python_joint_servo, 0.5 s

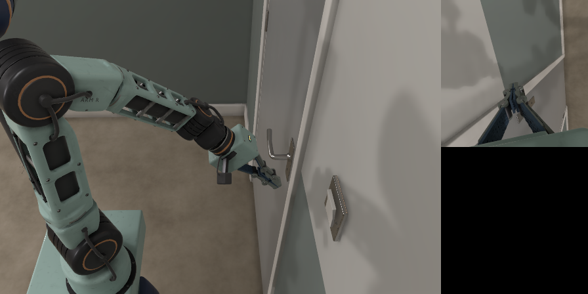R joints -42 -3 0 140 -71 27 10, 420 196 1131, 66 3 -75, -75 -5 -66, 0. Torso joints 435. Camera 281 -420 1896, 1 69 -72, 100 -2 0
arm.servo_j([-0.742, -0.060, 0.003, 2.443, -1.237, 0.470, 0.175])
arm.gripper.move(0.000)
torso.move(0.435)

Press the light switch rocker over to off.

arm.servo_j([-0.749, -0.353, -0.229, 2.431, -0.857, 0.575, -0.448])
